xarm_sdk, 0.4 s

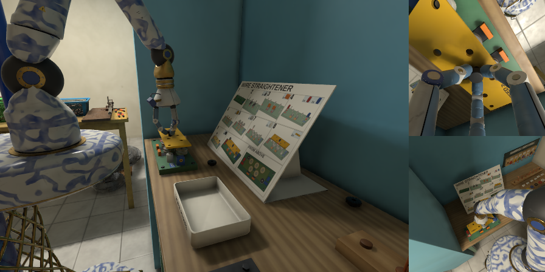R 386 94 95, 5 1 -100, -36 93 -1, 15, tips 0 -16 146, 12 7 146, -14 9 147. Base. Camera 285 -586 280, 31 90 -29, 95 -32 1
arm.set_servo_cartesian([385.9, 93.9, 95.3, -179.4, 2.5, -158.6])
arm.set_gripper_position(90)
arm.move_thumb(0.0, -16.2, 146.4)
arm.move_index(12.0, 7.3, 146.3)
arm.move_middle(-13.8, 8.9, 147.0)
base.move(0.0, 0.0, 0.0)

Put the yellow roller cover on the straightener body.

arm.set_servo_cartesian([385.7, 94.1, 89.6, -179.2, 3.0, -158.6])
arm.set_gripper_position(0)
arm.move_thumb(0.0, 0.3, 137.8)
arm.move_index(-7.1, -1.7, 135.3)
arm.move_middle(8.0, -4.4, 133.0)
base.move(0.0, 0.2, 0.0)
